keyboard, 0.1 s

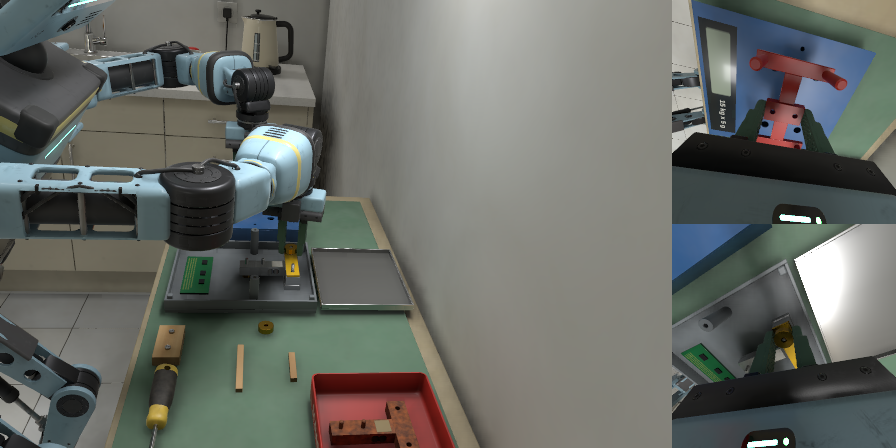R -38 525 964, -1 100 1, 100 1 -10, 24. L -148 476 1190, 1 100 0, 99 -1 12, 50. Base. Camera 1393, 4 43 90, 100 -9 0

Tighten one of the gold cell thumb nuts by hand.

R> e13 x24 L> x10
